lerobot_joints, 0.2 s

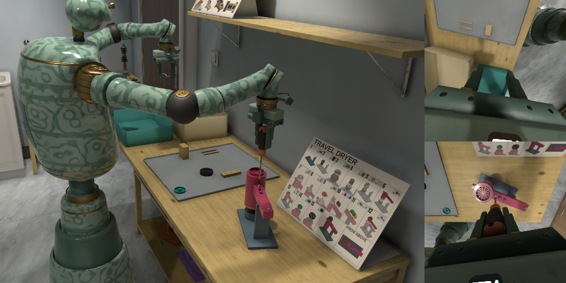R joints 85 59 -68 69 126 -127 40, 513 -484 322, 0 0 -100, 24 -97 0, 33. L joints 111 47 -93 104 144 -118 8, 445 224 391, 0 -1 -100, -100 -1 0, 50. Torso joints 414. Base. Camera -168 -1437 792, 43 82 -38, 89 -45 3
{"right_j1.pos": 85.1, "right_j2.pos": 58.9, "right_j3.pos": -68.1, "right_j4.pos": 68.9, "right_j5.pos": 125.6, "right_j6.pos": -127.1, "right_j7.pos": 39.6, "right_grip.pos": 30, "left_j1.pos": 111.3, "left_j2.pos": 47.3, "left_j3.pos": -93.5, "left_j4.pos": 104.4, "left_j5.pos": 143.7, "left_j6.pos": -117.7, "left_j7.pos": 7.5, "left_grip.pos": 46, "t1.pos": 413.8, "forward.pos": 0.0, "left.pos": 0.0, "turn_left.pos": 0.0}

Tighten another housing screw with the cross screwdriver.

{"right_j1.pos": 82.2, "right_j2.pos": 58.3, "right_j3.pos": -63.1, "right_j4.pos": 69.4, "right_j5.pos": 125.2, "right_j6.pos": -130.2, "right_j7.pos": 11.7, "right_grip.pos": 21, "left_j1.pos": 111.2, "left_j2.pos": 47.4, "left_j3.pos": -93.5, "left_j4.pos": 104.5, "left_j5.pos": 143.7, "left_j6.pos": -117.7, "left_j7.pos": 7.5, "left_grip.pos": 46, "t1.pos": 413.8, "forward.pos": -0.1, "left.pos": 0.1, "turn_left.pos": 0.0}
